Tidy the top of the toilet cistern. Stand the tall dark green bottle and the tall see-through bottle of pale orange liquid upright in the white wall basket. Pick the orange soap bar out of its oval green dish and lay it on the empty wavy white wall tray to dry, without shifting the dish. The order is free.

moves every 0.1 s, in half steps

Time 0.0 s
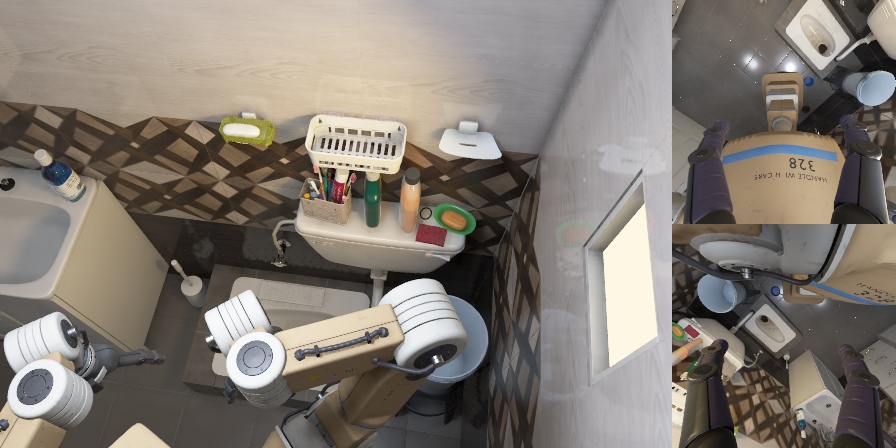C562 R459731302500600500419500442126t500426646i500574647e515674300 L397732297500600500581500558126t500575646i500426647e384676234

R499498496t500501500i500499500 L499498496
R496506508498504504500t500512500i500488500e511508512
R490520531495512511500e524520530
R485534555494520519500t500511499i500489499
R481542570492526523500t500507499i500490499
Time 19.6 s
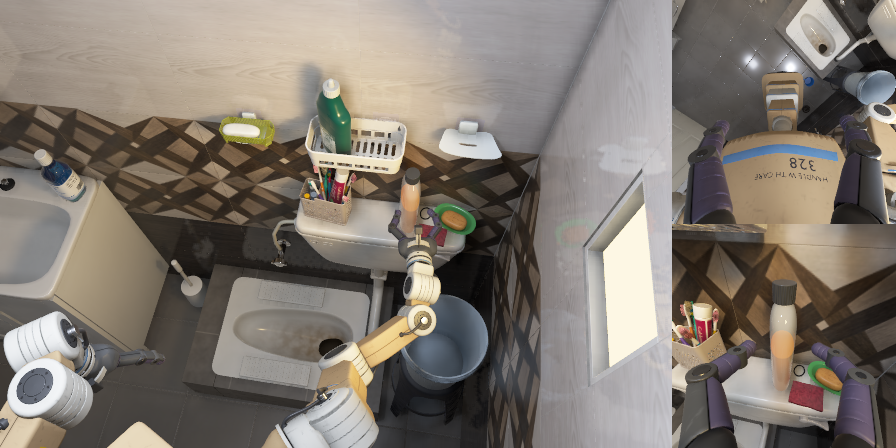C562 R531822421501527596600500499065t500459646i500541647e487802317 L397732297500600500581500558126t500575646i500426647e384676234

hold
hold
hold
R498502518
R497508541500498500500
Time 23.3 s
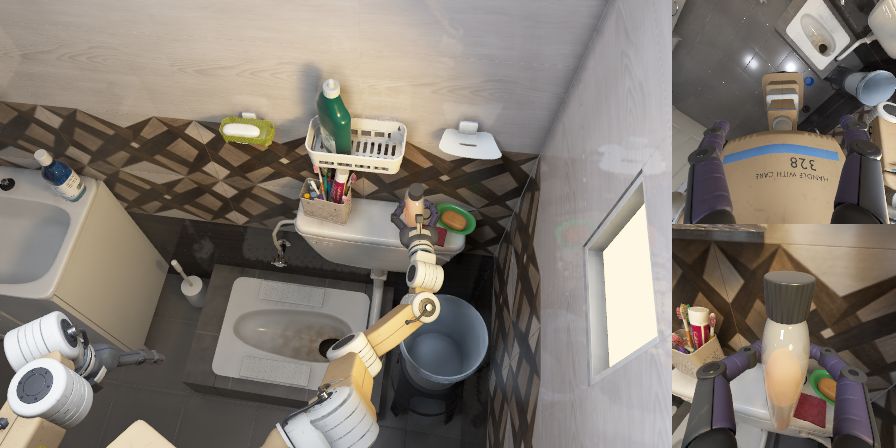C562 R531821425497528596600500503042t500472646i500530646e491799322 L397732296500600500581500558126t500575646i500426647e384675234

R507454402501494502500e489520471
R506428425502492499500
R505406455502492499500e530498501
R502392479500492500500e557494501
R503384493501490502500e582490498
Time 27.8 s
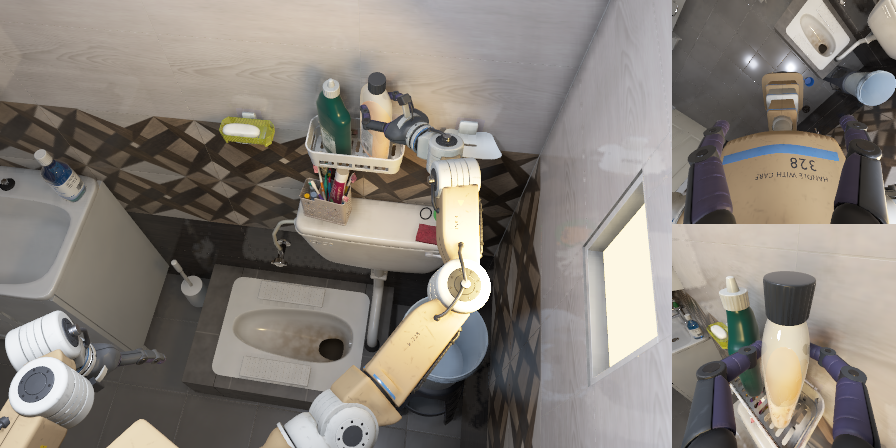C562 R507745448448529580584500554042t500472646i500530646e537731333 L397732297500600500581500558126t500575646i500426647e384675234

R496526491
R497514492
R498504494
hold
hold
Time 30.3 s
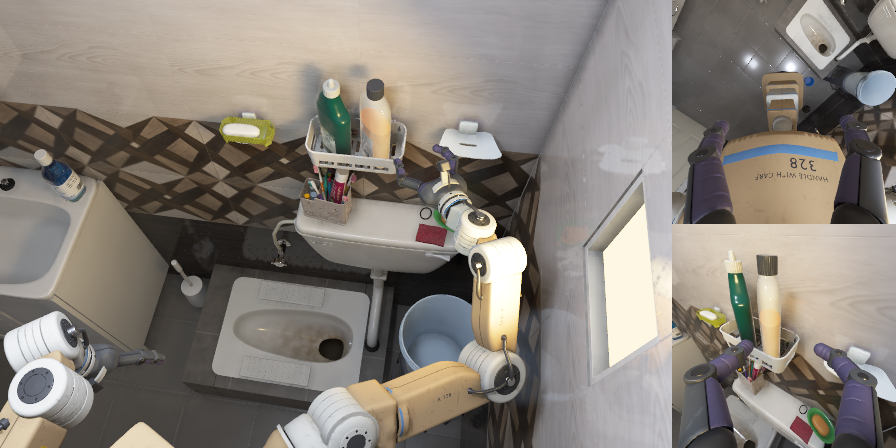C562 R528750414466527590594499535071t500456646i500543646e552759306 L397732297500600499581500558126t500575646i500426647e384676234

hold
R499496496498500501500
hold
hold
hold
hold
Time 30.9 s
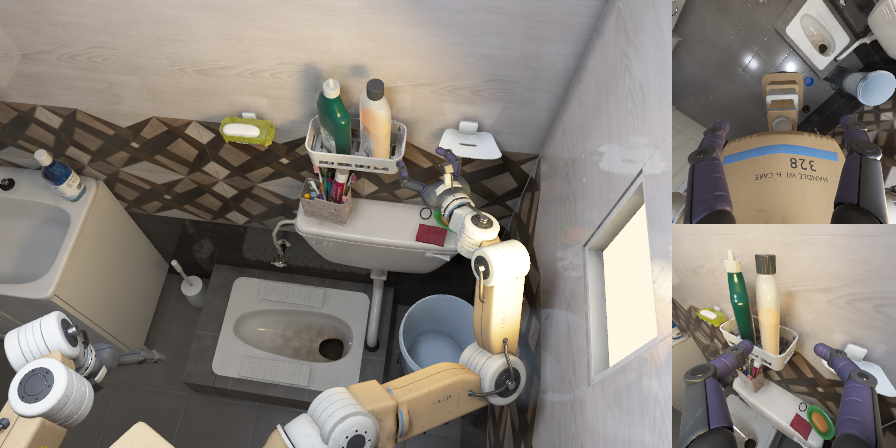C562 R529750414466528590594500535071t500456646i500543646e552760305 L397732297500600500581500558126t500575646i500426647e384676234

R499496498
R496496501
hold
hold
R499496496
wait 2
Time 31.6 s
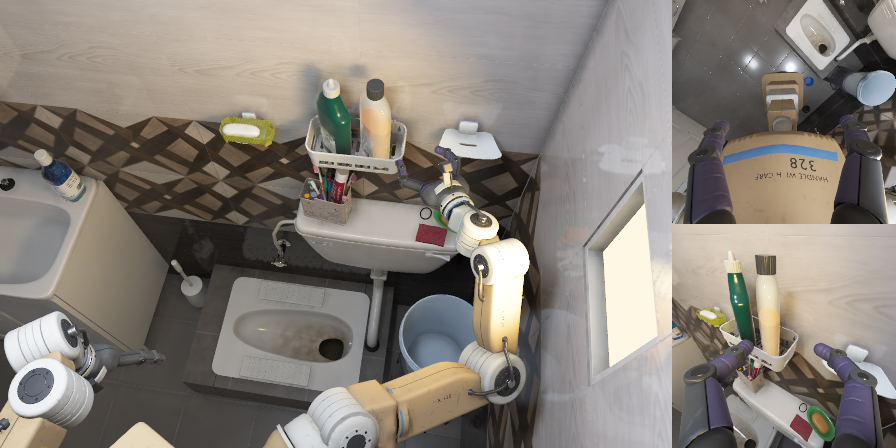C562 R528750415466528590594500535071t500456646i500543646e552760306 L397732297500600500581500558126t500575646i500426647e384676234

R499500496 L499502496
R499508496e495516506 L499510496e500512500
R499516496e493532510 L499518496e500520497
R499524496e492540513 L498526494e502530499
R499530496e493542510 L498532494e503536500
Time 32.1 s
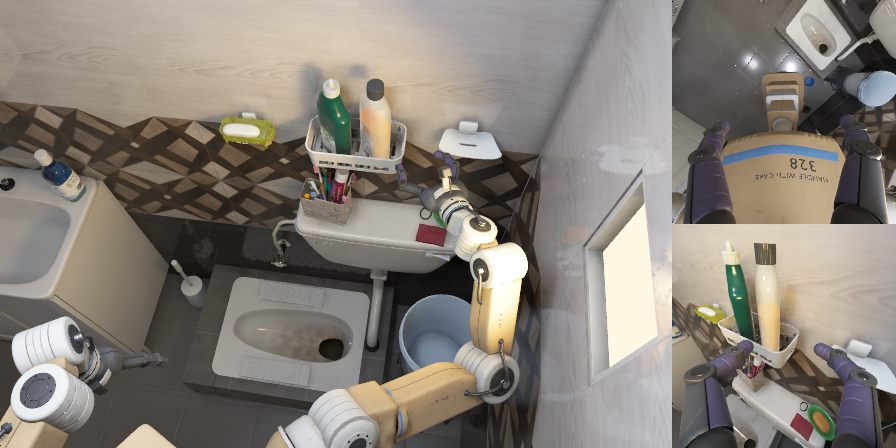C562 R528754415466527590594500535071t500456646i500543646e551765307 L397736297500600500581500558126t500575646i500426647e383679233

R499536496e493548510 L499538496e501540502
R499544496e491552509 L499544496e498542501
R498550497e492556506 L499552496e495542503
R498544497e495550506 L499546496e498542504
R499534496e496544508 L499538496e502542503
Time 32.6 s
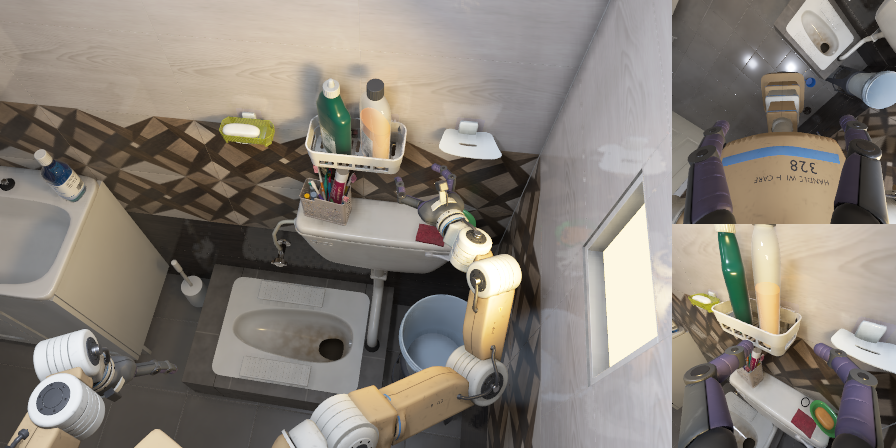C562 R528768415466528590594500535071t500456646i500543646e549779309 L397750297500600499581500558126t500575646i500426647e381689233

R499536496e495544506 L499538496e502542503
R499536496e496544505 L499538496e502542503
R499538496e496544505 L499538496e502542503
R499534496e497542507 L499538496e504542502
R499536496e496542505 L499540496e502544503
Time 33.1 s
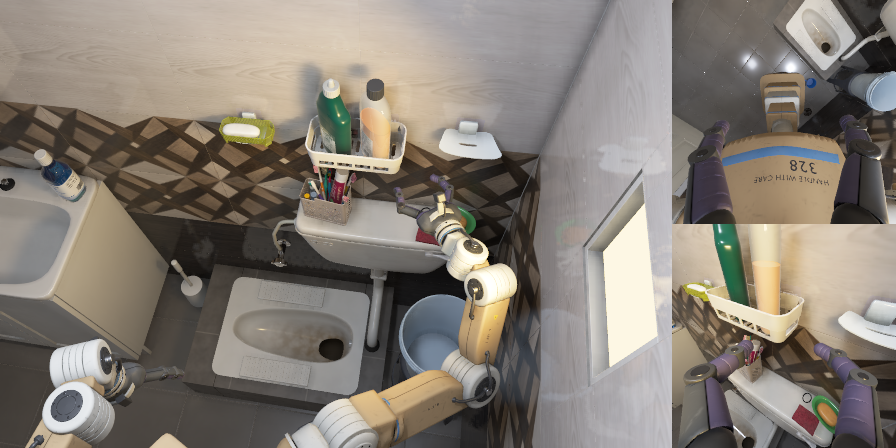C562 R528777415466528590594500535071t500456646i500543646e548791310 L397759297500600500581500558126t500575646i500426647e381699232

R499536496e496544505 L499540496e502544503
R500534497e496542505 L499536496e504542502
R499540496e496544505 L499540496e502544503
R498538497e496544505 L499538496e503544505
R498538497e496544505 L499538496e503544505
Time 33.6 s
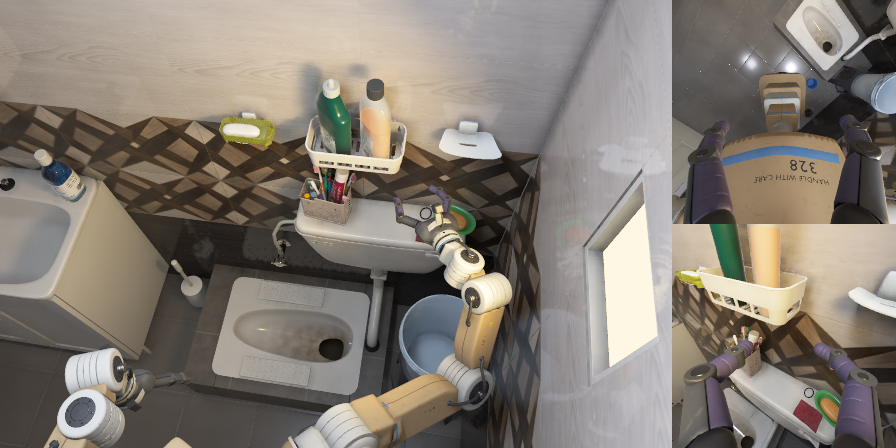C562 R528790415466528590594500535071t500456646i500543646e547803311 L397772297500600500581500558126t500575646i500426647e381710232

R498536497e496542505 L499538496e503544505
R499536496e496542505 L499538496e502544503
R499538496e496544505 L499540496e502544503
R499540496e496544505 L498542497e502544503
R499538496e498542504 L498540497e502544503
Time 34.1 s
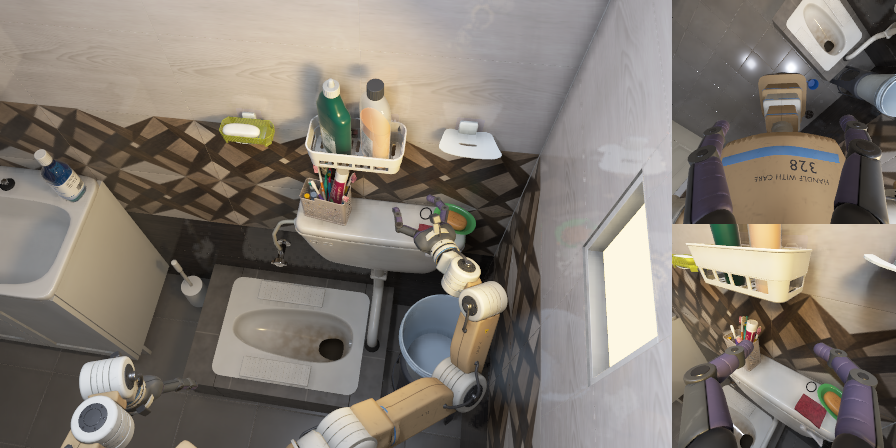C562 R528801414466528590594500535071t500456646i500543646e546815312 L397783297500600500581500558126t500575646i500426647e381721232

R500536497e496542505 L499538496e501544504
R500538497e496544505 L499540496e502546506
R498538497e496542505 L499540496e502544506
R498536497e496540505 L499538496e502542503
R499538496e496542505 L499540496e502544503
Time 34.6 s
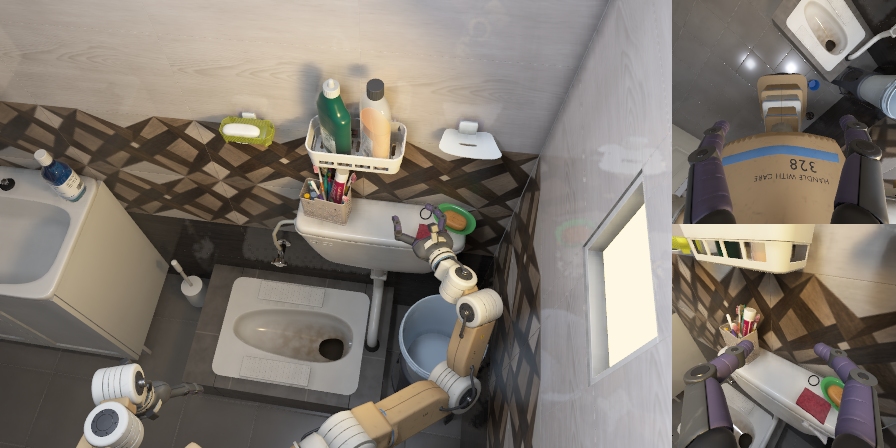C562 R528812415466528590594500535071t500456646i500543646e545827313 L397794297500600500581500558126t500575646i500426647e380732232

R499536496e496542505 L499538496e502544503
R499536496e496542505 L499538496e501544504
R498538497e496544505 L498540497e501544504
R498540497e496546505 L499542496e501544504
R499538496e496544505 L500540497e501544504
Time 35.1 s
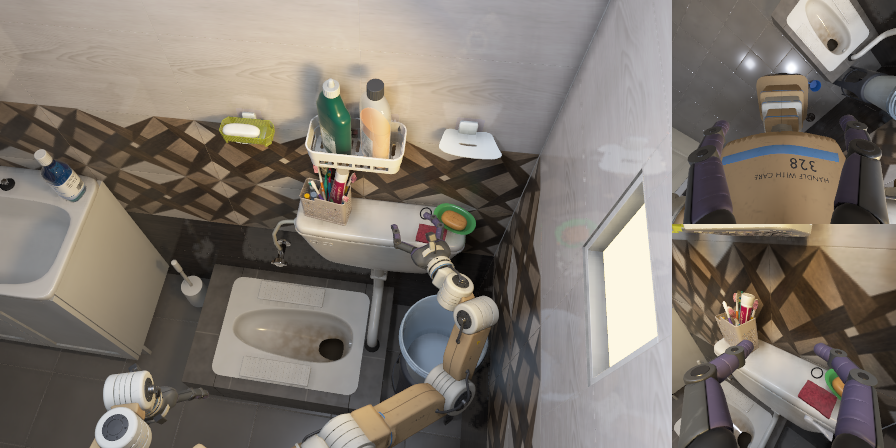C562 R528823415466528590594500535071t500456646i500543646e544838315 L397805296500600500581500558126t500575646i500426647e380743232

R500538497e496542505 L500538497e501544504
R500538497e495544506 L499540496e501544504
R499536496e495542506 L499538496e501542504
R499534496e496540508 L499536496e501542504
R499526496e497536510 L499530496e505542507
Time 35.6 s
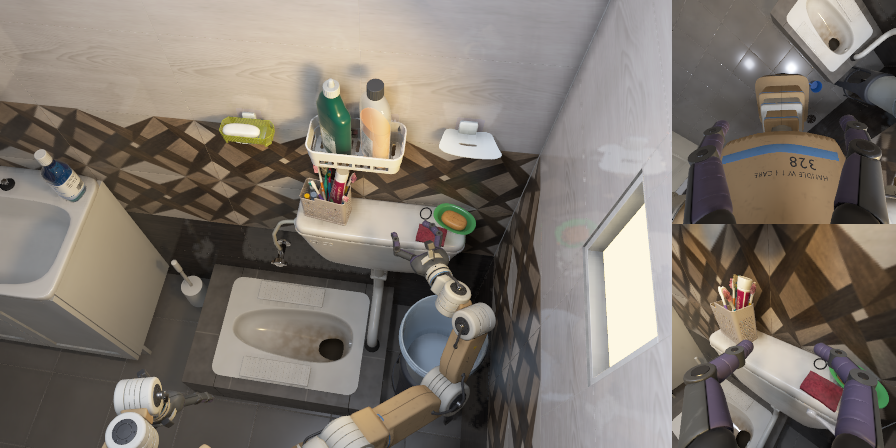C562 R528834415466528590594500535071t500456646i500543646e543850316 L397816296500600500581500558126t500575646i500426647e379754232

R500520497e497530510 L499524496e507542507
R499512498e499520508 L500514497e507530507
R498504497e496510505 L499506496e506514508
hold
hold
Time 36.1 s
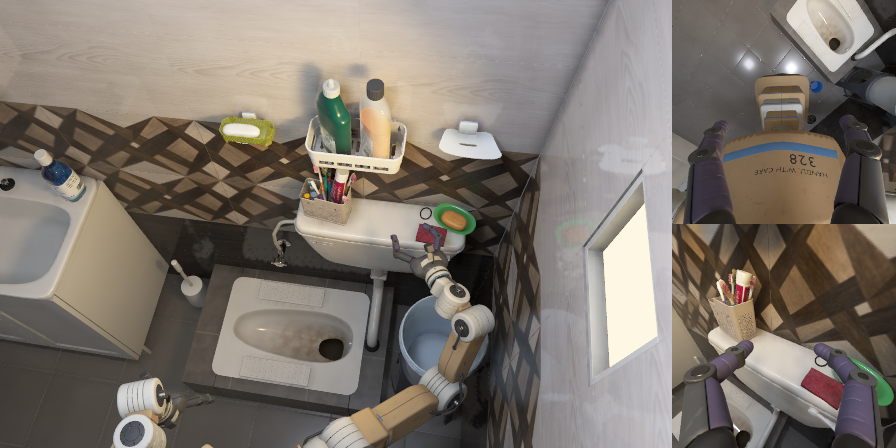C562 R528836414466527590594500535071t500456646i500543646e542855318 L397818296500600500581500558126t500575646i500426647e380759232

hold
R508502504506510498500
R514506510509520496500e493532483
R520508515514528495500
R523508518514532495500
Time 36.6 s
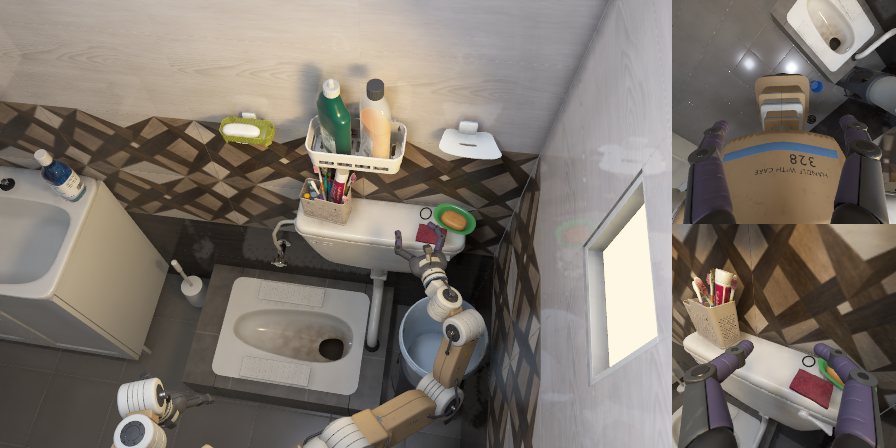C562 R532838417478523595597496523071t500456646i500543646e541860315 L397818296500600500581500558126t500575646i500426647e380759232

R525508519512536496500
R527510520509538496500
R529510521507538495500
R531510520503538498500
R533512519497540502500
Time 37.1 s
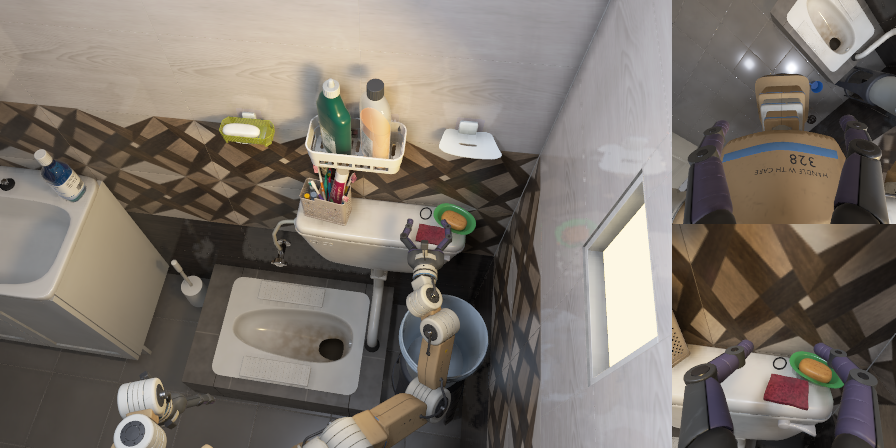C562 R541842424515517597599492486071t500456646i500543646e534869315 L397818296500600500581500558126t500575646i500426647e380759232

R533512519491538504500
R534510517487536506500
R533508516483532510500 L500498497
R532508514478530513500
R530506511475526513500
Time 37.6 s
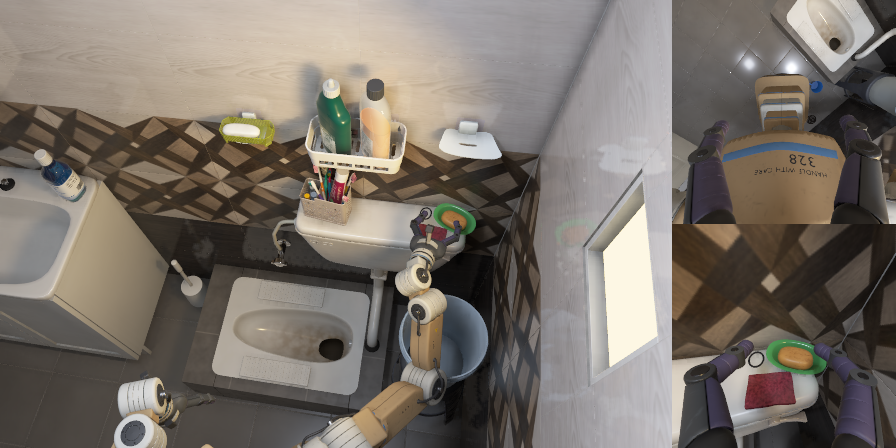C562 R551846429540535585591496459071t500456646i500543646e532863324 L397818297500600500581500558126t500575646i500426647e380759232

R530504508472522515500
R526502506471520518500
R525502504472518520500
R523504505471514521500
R528516515471512521500
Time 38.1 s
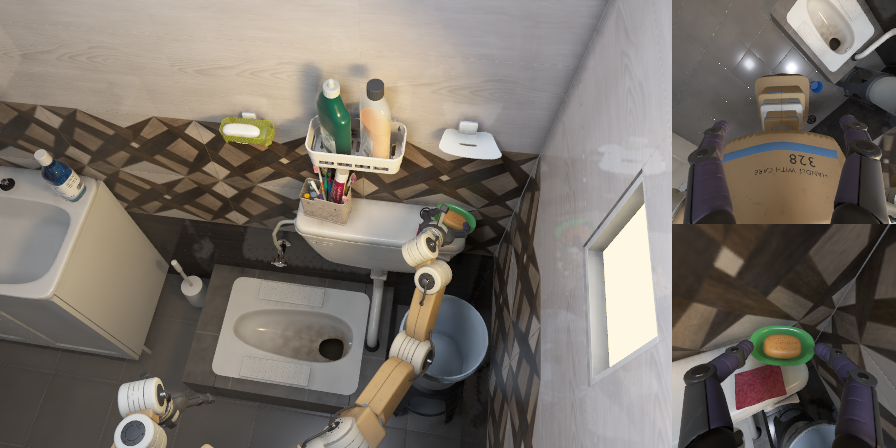C562 R558849432544562565584498446071t500456646i500543646e525850339 L397818297500600500581500558126t500575646i500426647e380759232

R535528525474510518500
R538538529484508512500
R532540529493504505500
R517524517
R506506505502500499500
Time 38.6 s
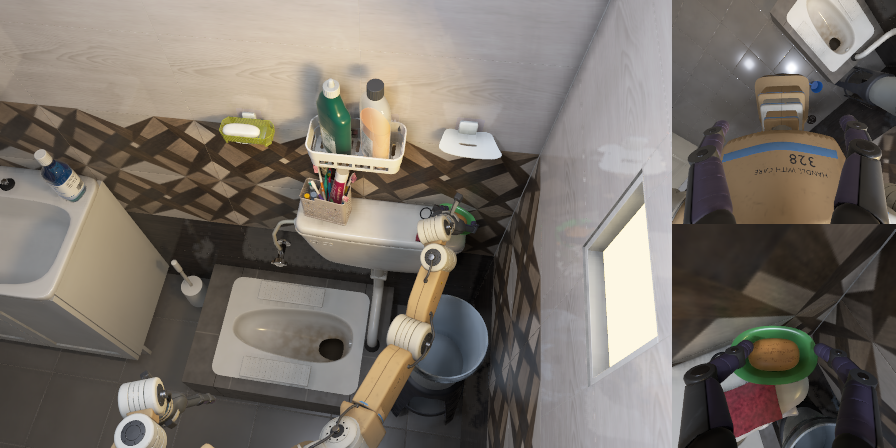C562 R566859438541573555581498442071t500456646i500543646e524836344 L397818297500600500581500558126t500575646i500426647e380759232

hold
hold
R497506495502500499500
R498516494502500496500
R498520494
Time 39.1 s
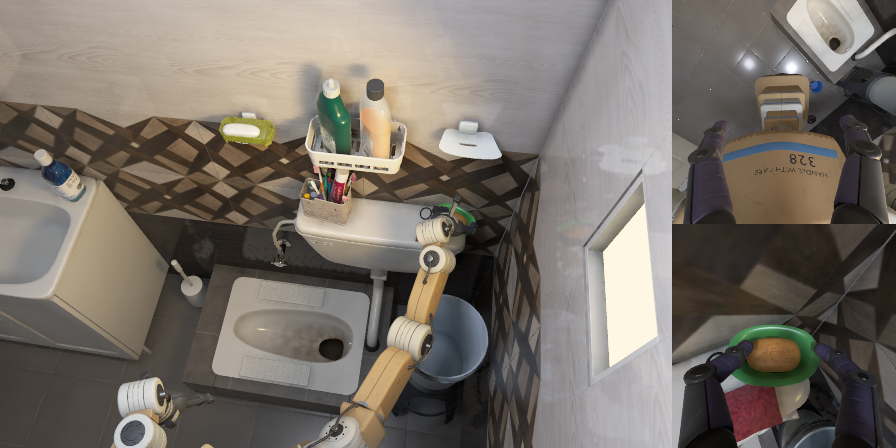C562 R566861438543571555581497442071t500456646i500543646e524837344 L397818297500600500581500558126t500575646i500426647e380759232

R498520494
R497516495498500497500
R498510497495502493500
R498510497491504491500
R499510498490506490500
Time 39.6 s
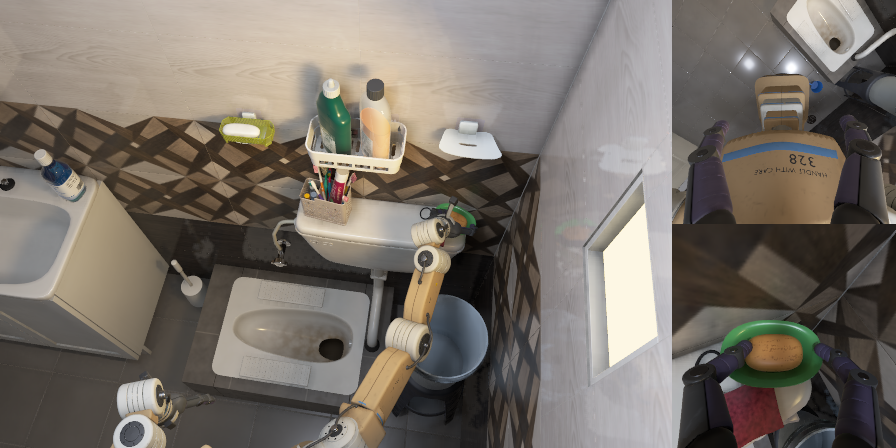C562 R565864438547571552580491440073t500455646i500544646e523839344 L397818296500600500581500558126t500575646i500426647e380759232

R499512498489506488500
R500510497488506486500
R500504497491504487500t500501500
R499504496492502489500
R499502496494502492500
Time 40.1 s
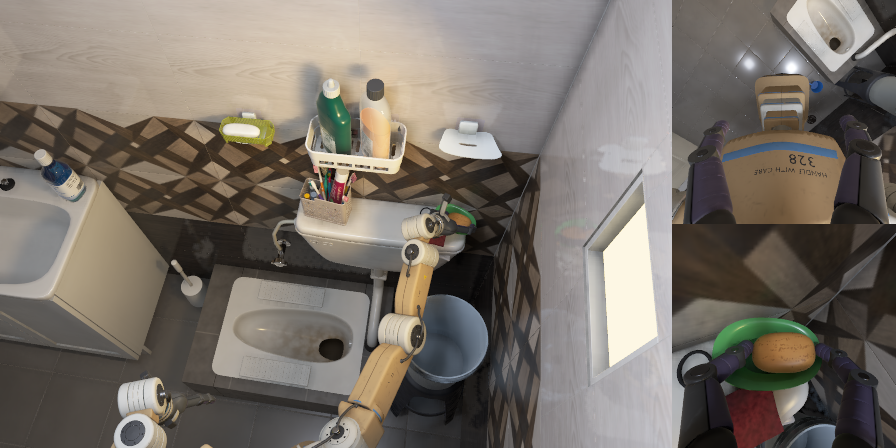C562 R566866439557569544576477439071t500456646i500544646e519836347 L397819297500600500581500558126t500575646i500426647e380760233

hold
Ri500499501
hold
Ri500495500
Rt500511499i500484498
Rt500523496i500468493
Rt500531493i500457487
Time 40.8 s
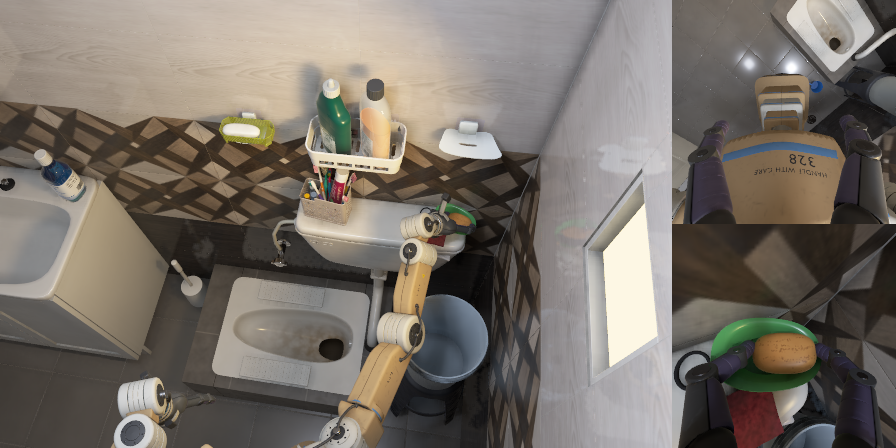C562 R566866439558569544575476439066t500459646i500542646e518836347 L397819297500600500581500558126t500575646i500426647e380760232

R498498494t500526494i500461489
R500492493t500524495i500465492 L499498496
R500482493t500520496i500470494
R497458492501498502500t500517498i500473496
R494438487502494503500t500515498i500476496
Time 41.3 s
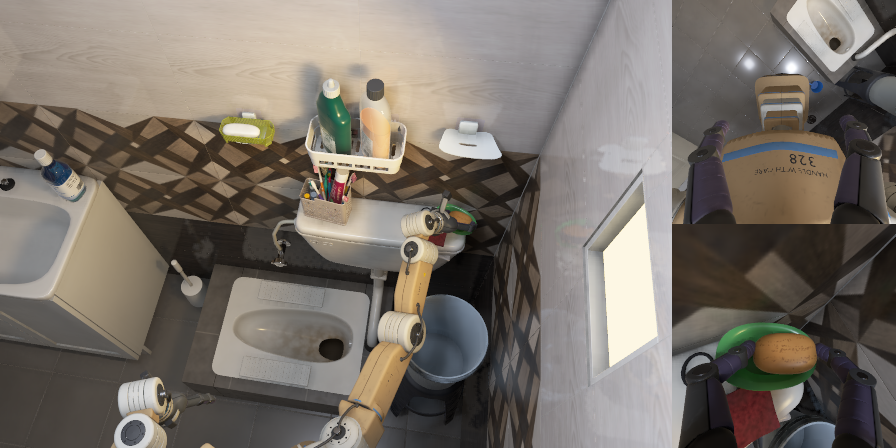C562 R566863439557569544576476439066t500460646i500542646e519834347 L397819297500600500581500558126t500575646i500426647e380759232

R487424475507484510500t500514498i500477497e532500483
R483420458512474514500i500478497e540516474
R483420448515468514500i500479497
R483426448515468514500t500514498
R481430449514466517500
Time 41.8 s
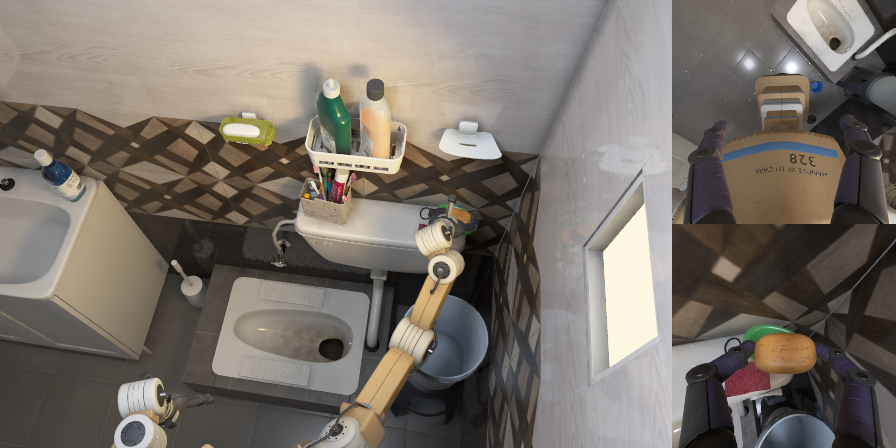C562 R561843430539568562589490456066t500459646i500542646e525838343 L397818296500600500581500558126t500575646i500426647e380760232

R480434451514466517500
R483442458510472515500
R486454466508478511500
R491472480505486507500
hold
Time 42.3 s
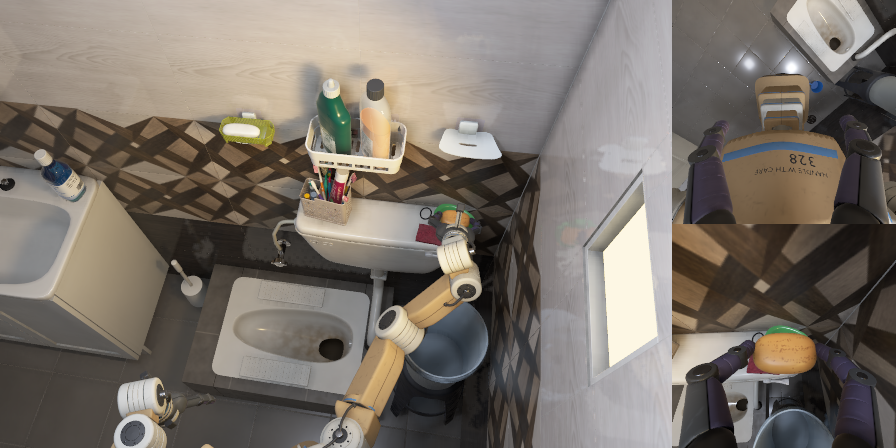C562 R558831422516564575597503477066t500459646i500542646e517833348 L397819296500600500581500558126t500575646i500426647e380760232

hold
R498496494
hold
hold
R498494497
R498490497 L499492496
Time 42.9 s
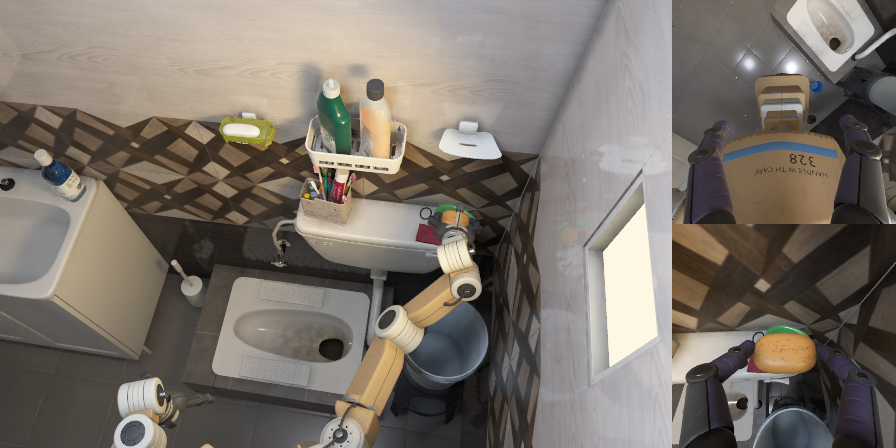C562 R557831421516565575597503477066t500459646i500542646e517833348 L397819296500600500581500558126t500575646i500426647e380760232

R499482496e499498498 L499484496e504488502
R501472494e494492499 L499476496e501476502
R498464494e496484498 L499466496e502466503
R497456495e498474497 L499458496e505462504
R499448496e499468496 L500450497e507460503
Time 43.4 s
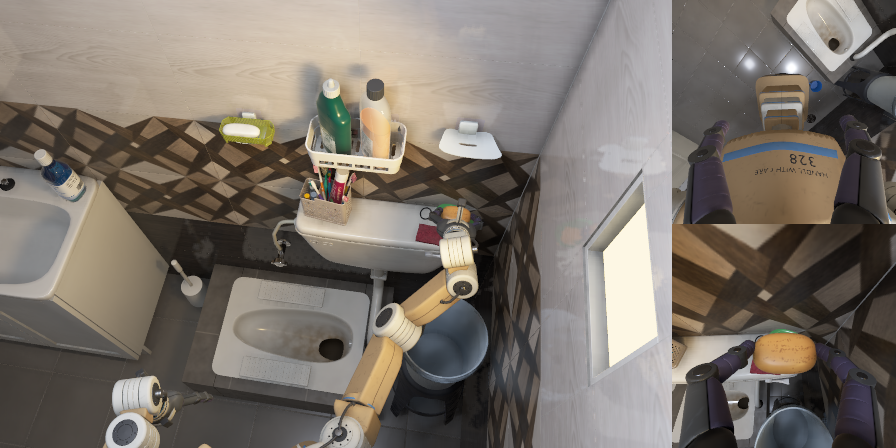C562 R557825421515565575597503477066t500459646i500542646e516829348 L397812296500600500581500558126t500575646i500426647e380752231

R499440496e502460496 L500442497e510460503
R499446496e502462496 L499448496e508462504
R498452497e502466496 L499456496e505462504
R498456497e502468496 L498460497e503462505
R498456497e502466496 L498456497e505462504
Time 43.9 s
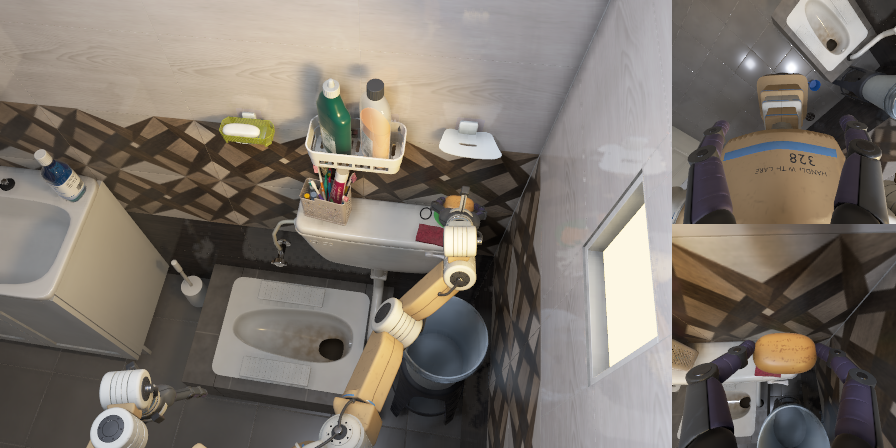C562 R557810421515565575597503477066t500459646i500542646e515818348 L397798296500600500581500558126t500575646i500426647e381741231

R499456496e502466496 L499458496e505462504
R499454496e502464496 L499456496e505462504
R499454496e502462496 L499458496e503462505
R499458496e502464496 L499460496e505462507
R499454496e502462496 L499456496e505460507
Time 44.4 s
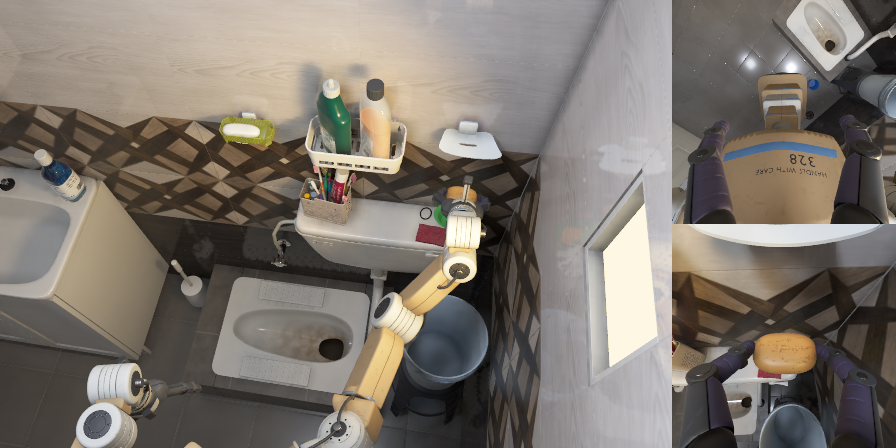C562 R557800421516565575597503477066t500459646i500542646e515809347 L397788296500600500581500558126t500575646i500426647e381730230

R498450497e503460498 L500454497e503460505
R498454497e503462498 L498456497e503462505
R499454496e503462498 L498456497e505462507
R499454496e503462498 L499456496e505462507
R499454496e503462498 L499458496e503460505
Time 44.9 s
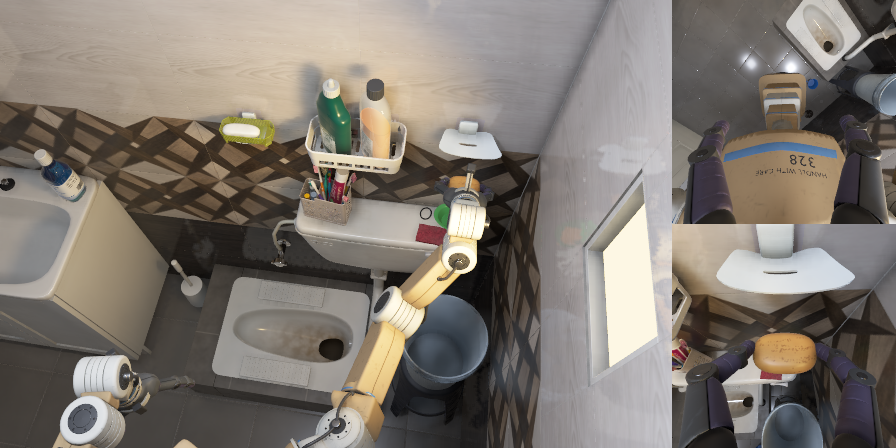C562 R557789421516565575597503477066t500459646i500542646e515798347 L397777297500600500581500558126t500575646i500426647e381719230

R499456496e502462496 L499458496e503462505
R499454496e503460498 L499456496e505462507
R499456496e503462498 L499456496e505462507
R499456496e502464499 L499458496e503462505
R498456497e502462499 L499458496e503462505
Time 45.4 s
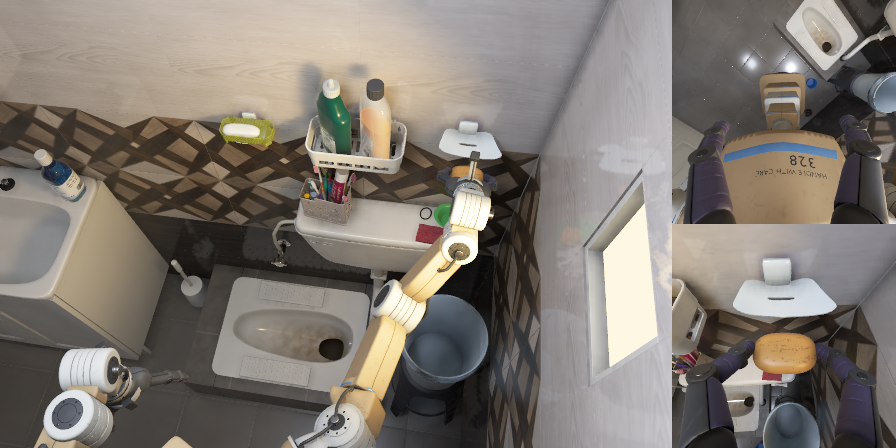C562 R557778421516565575597503477066t500459646i500542646e515788347 L397766296500600500581500558126t500575646i500426647e381708230

R498454497e502460499 L499458496e502462506
R499456496e502462499 L499458496e502462506
R499460496e500466497 L498462497e502462506
R499470496e499472498 L499472496e500464507
R499480496e500484497 L499482496e500478507
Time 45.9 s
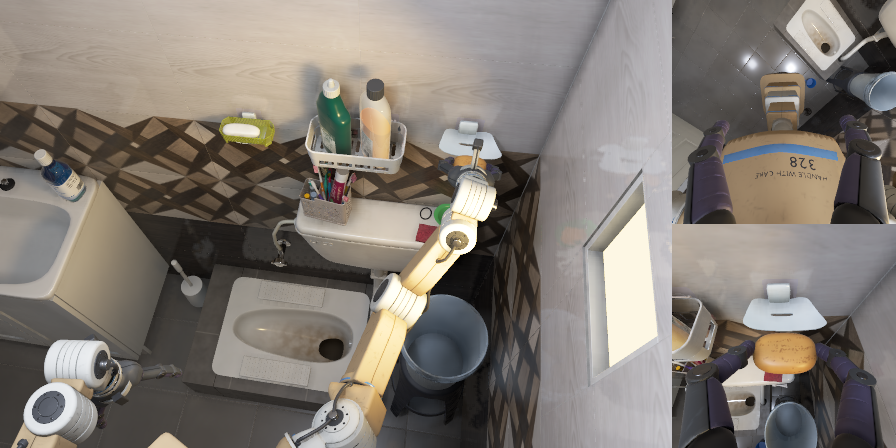C562 R557768421516565575597503477066t500459646i500542646e514779346 L397756297500600500581500558126t500575646i500426647e381697230

Le502494506
R498494497
hold
hold
hold
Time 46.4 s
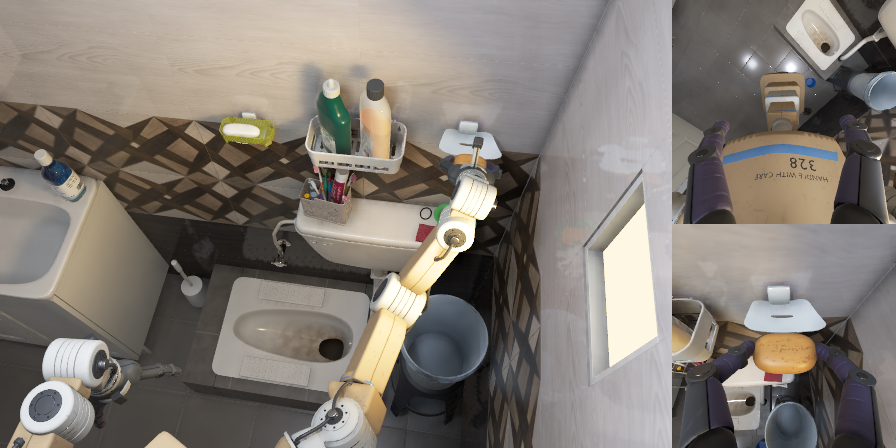C562 R557767422516565575597503477066t500459646i500542646e514778346 L397755297500600500581500558126t500575646i500426647e381695230

R506496525501498502500
R509496557
R511500575501496502500
R512502582504496502500
R512514565504498502500
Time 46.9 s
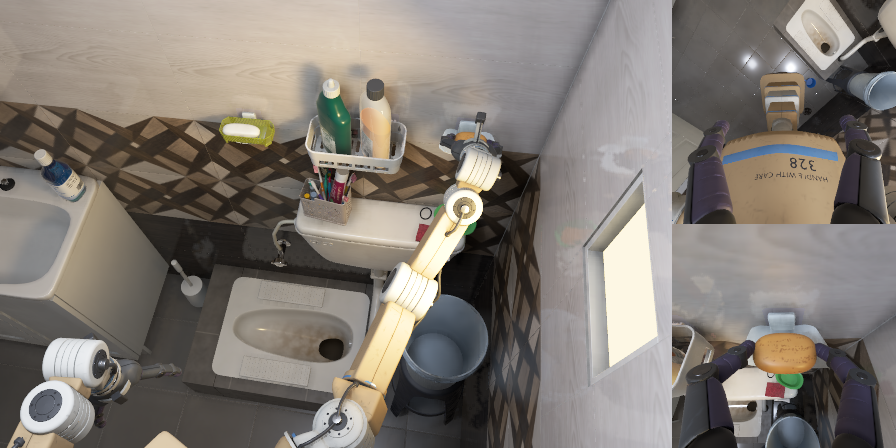C562 R560769439512565575598505480066t500459646i500542646e519765346 L397755297500600500581500558126t500575646i500426647e381695230

R508530536
R503530515503498500500
R500522503
R499510496
hold
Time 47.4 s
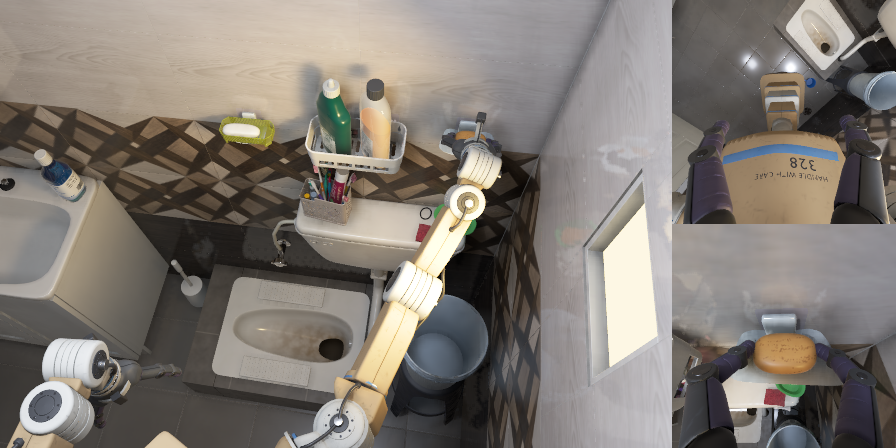C562 R561775443511564576598506480066t500459646i500542646e520762345 L397755297500600500581500558126t500575646i500426647e381695230

hold
hold
hold
hold
R497498492
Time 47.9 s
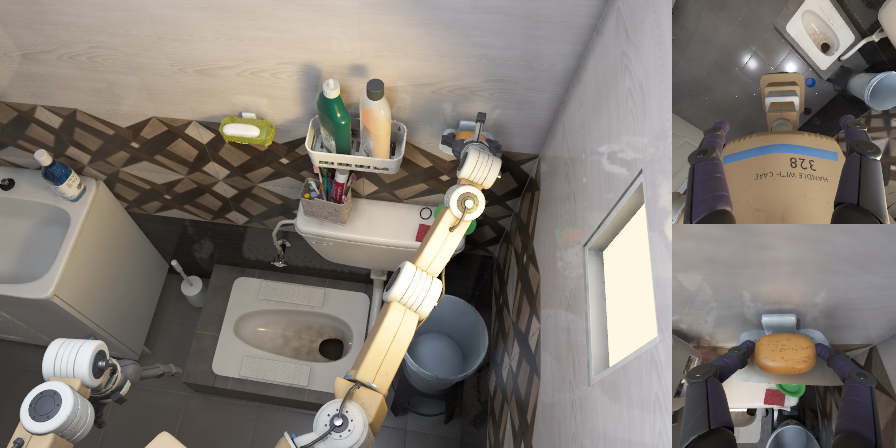C562 R561775443511564576598506480066t500459646i500542646e520763345 L397755297500600500581500558126t500575646i500426647e381695230

hold
hold
Rt500513498i500480497
Rt500506499i500490499
R497494492t500499500i500500501
Rt500498500i500502500
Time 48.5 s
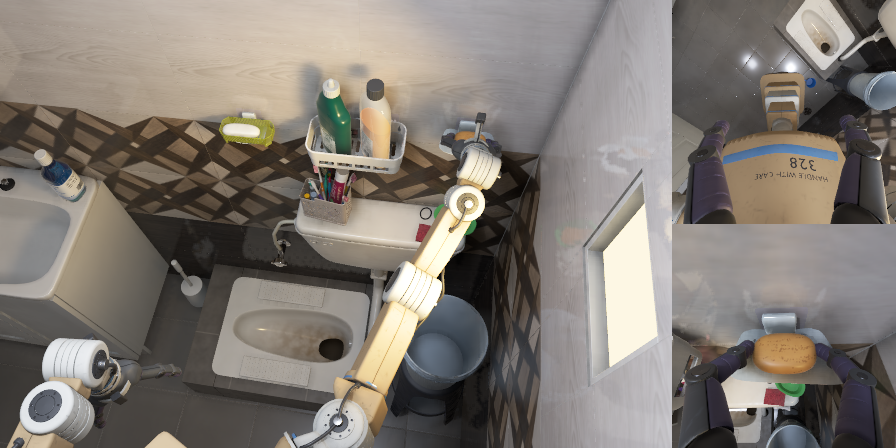C562 R561775443511564576598506480068t500458646i500542646e520763345 L397755297500600500581500558126t500575646i500426647e381695230

R497490492t500496500i500504500
R495472479t500488500i500511500
R492454461t500479500i500521500
R488446438t500484500i500517500
R484448418t500490500
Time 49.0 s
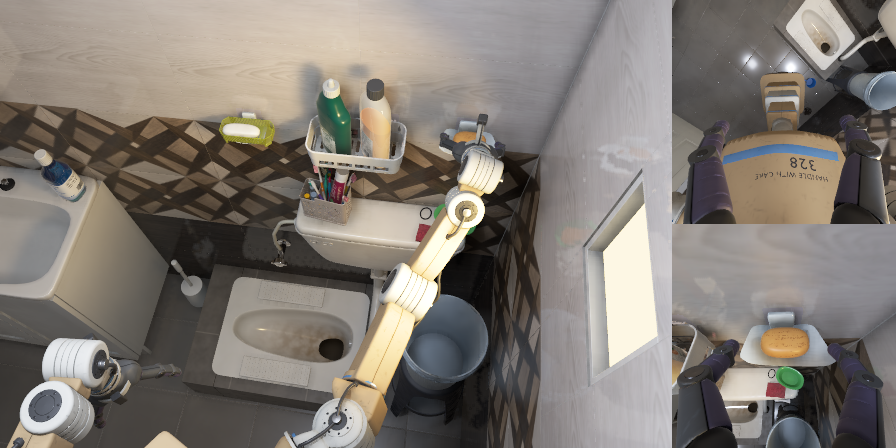C562 R560766434511564576598506480107t500438646i500562647e518767346 L397755297500600500581500558126t500575646i500426647e381695230

R485454406
R485460403
R485468413 L499498496
R488474430
R492484461
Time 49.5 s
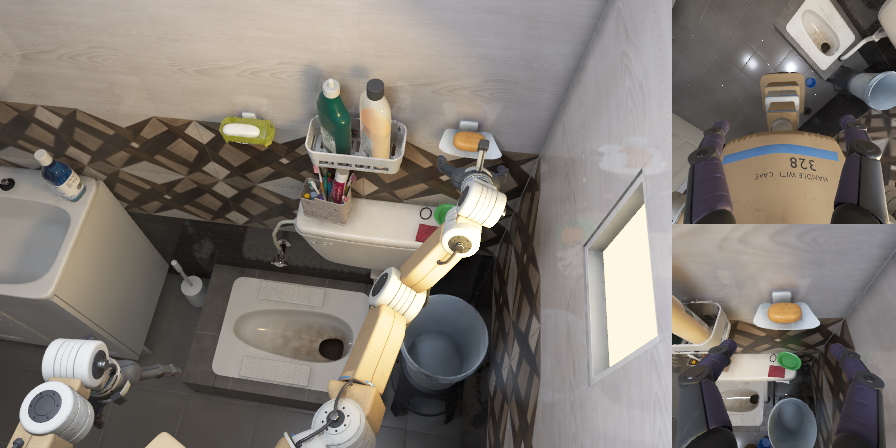C562 R556758415512563576598506480111t500436646i500563647e514774347 L397755296500600500581500558126t500575646i500426647e381695230

R497492485
hold
hold
hold
hold
R499494496
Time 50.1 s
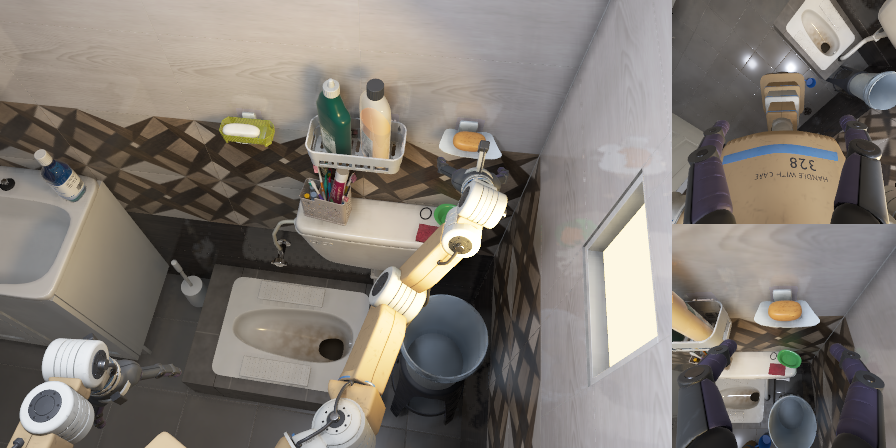C562 R556758413511564576598506480111t500436646i500563647e514773347 L397755297500600500581500558126t500575646i500426647e381695230

R500494497
hold
hold
hold
hold
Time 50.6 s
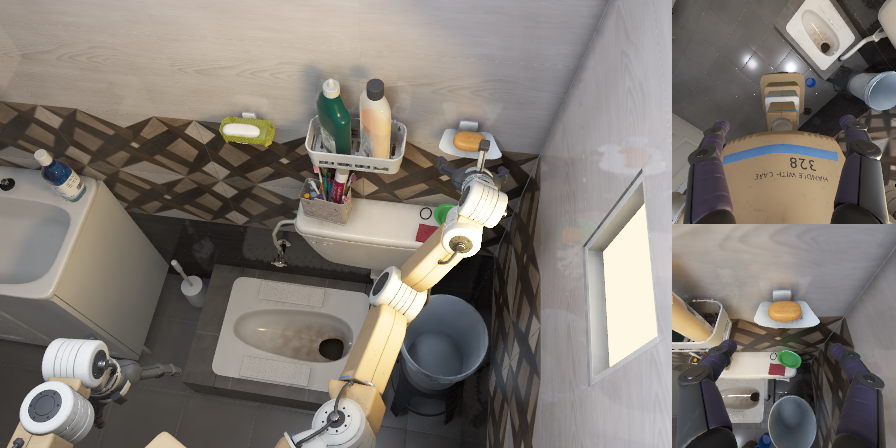C562 R556758414511564576598506480111t500436646i500563647e514773347 L397755297500600500581500558126t500575646i500426647e381695230

hold
hold
hold
hold
hold
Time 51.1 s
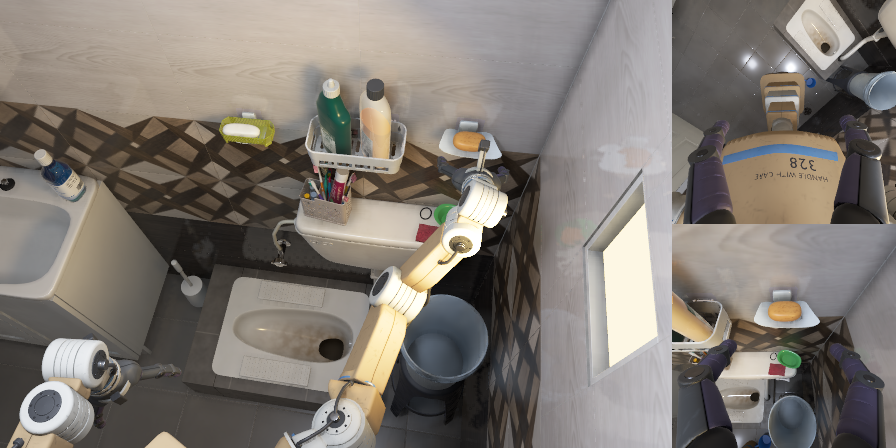C562 R556758414511564576598506480111t500436646i500563647e514773347 L397755297500600500581500558126t500575646i500426647e381695230

done
